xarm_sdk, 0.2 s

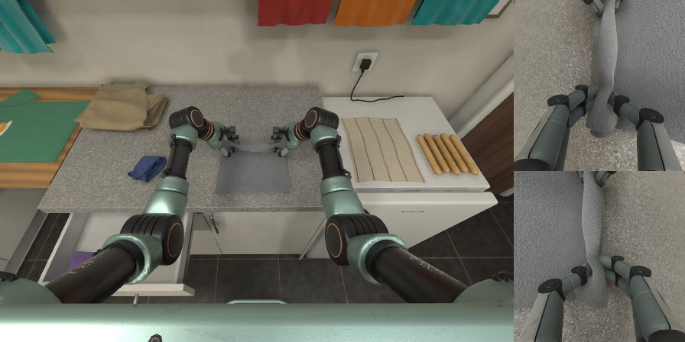R 664 -68 192, 35 45 -82, 92 0 40, 7, tips 0 -15 146, 12 7 147, -12 12 147. L 665 83 193, 35 -45 -82, -92 0 -40, 7, tips 0 17 145, 12 -6 147, -12 -8 147. Base. Head 0 56. Camera 125 0 829, 56 0 -83, 0 -100 0
right.set_servo_cartesian([664.0, -68.1, 191.6, 154.3, -24.6, 101.4])
right.set_gripper_position(50)
right.move_thumb(0.0, -15.1, 145.7)
right.move_index(11.5, 6.9, 147.3)
right.move_middle(-11.5, 12.0, 146.8)
left.set_servo_cartesian([664.8, 83.1, 192.7, -154.2, -24.6, -101.5])
left.set_gripper_position(50)
left.move_thumb(0.0, 17.2, 144.9)
left.move_index(11.5, -6.4, 147.0)
left.move_middle(-11.5, -8.4, 146.8)
base.move(0.0, 0.0, 0.0)
head.move(0.0, 56.1)

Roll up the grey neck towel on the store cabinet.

right.set_servo_cartesian([669.9, -69.2, 187.0, 158.3, -24.2, 99.3])
right.set_gripper_position(1)
right.move_thumb(0.0, -2.7, 141.2)
right.move_index(11.5, -3.7, 142.7)
right.move_middle(-11.5, 3.4, 143.4)
left.set_servo_cartesian([669.7, 83.3, 188.1, -158.3, -24.2, -99.4])
left.set_gripper_position(0)
left.move_thumb(0.0, 7.0, 141.1)
left.move_index(11.5, 3.6, 142.6)
left.move_middle(-11.5, -0.2, 143.3)
base.move(-0.1, 0.0, 0.0)
